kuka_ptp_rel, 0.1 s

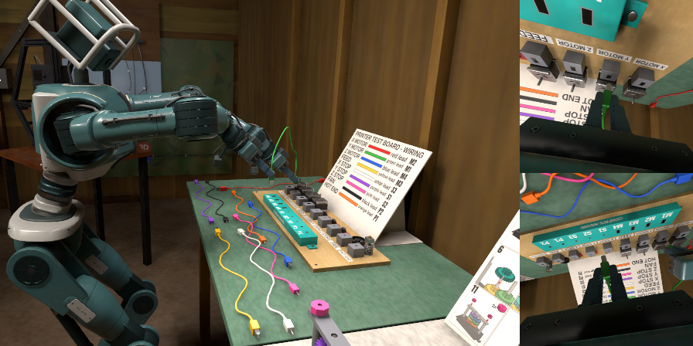R joints 103 38 -104 115 51 -73 86, 543 -127 168, 71 -1 -71, 0 100 -1, 13. L joints 99 12 -121 68 62 -46 77, 696 73 89, 70 0 -71, 1 100 1, 13. Torso joints 335. Base. Camera 209 -1224 467, 26 93 -25, 97 -26 3

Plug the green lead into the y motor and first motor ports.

R: GRIP(0.0)
L: PTP_REL {A1 -0.49, A2 -0.28, A3 -0.01, A4 -0.62, A5 -0.17, A6 0.24, A7 -0.04}
L: GRIP(0.0)
